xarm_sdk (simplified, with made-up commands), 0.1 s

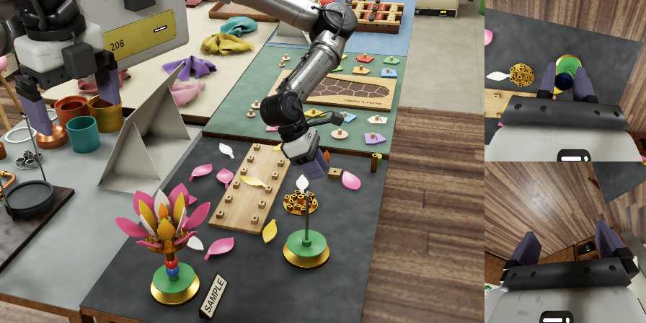R 470 -391 650, 0 0 -100, 0 100 0, 94. L 458 179 240, 45 21 -87, 42 -91 0, 31. Base. Camera 1073 -701 975, -58 60 -55, 74 68 -5
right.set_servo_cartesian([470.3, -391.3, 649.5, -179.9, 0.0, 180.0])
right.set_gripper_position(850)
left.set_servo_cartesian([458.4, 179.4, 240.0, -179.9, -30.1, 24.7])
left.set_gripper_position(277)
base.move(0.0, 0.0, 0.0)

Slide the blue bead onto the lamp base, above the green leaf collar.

right.set_servo_cartesian([470.1, -391.2, 649.5, -180.0, 0.0, 180.0])
left.set_servo_cartesian([467.3, 148.9, 240.0, -179.9, -30.2, 24.8])
left.set_gripper_position(204)
base.move(-0.1, -0.2, 0.0)
